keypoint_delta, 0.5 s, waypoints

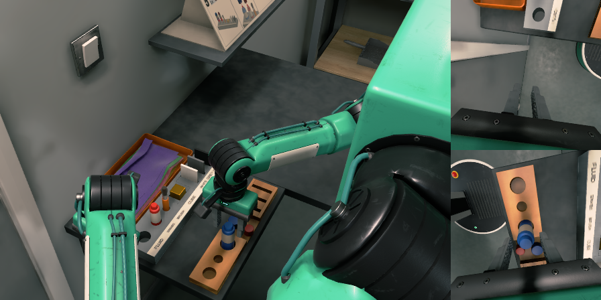R 26 867 655, 1 100 0, -89 0 46, 49. L -216 772 512, -23 96 13, 84 26 -47, 20. Base. Camera 947, 1 69 72, 100 -2 0

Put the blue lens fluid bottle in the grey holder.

R500526500499501500499501500 L500500500 B500500500
